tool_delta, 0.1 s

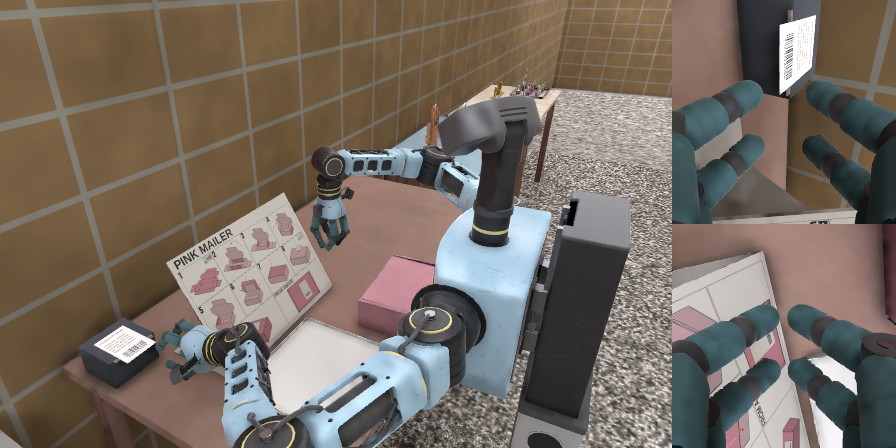R -25 618 1097, 0 100 0, 75 0 -66, 4, tips 19 -10 131, 19 10 131, -19 10 132, -19 -10 131. L -338 659 735, -78 42 46, -37 -91 21, 23, tips 19 20 131, 19 -20 131, -19 -20 131, -19 20 131. Base. Camera 789, -1 46 89, 100 2 0

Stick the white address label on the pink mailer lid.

R500499500500500500500t500500500i500501500m500500500r500500500 L502506557500500500501t500500500i500500500m500500500r500500500 B500500500
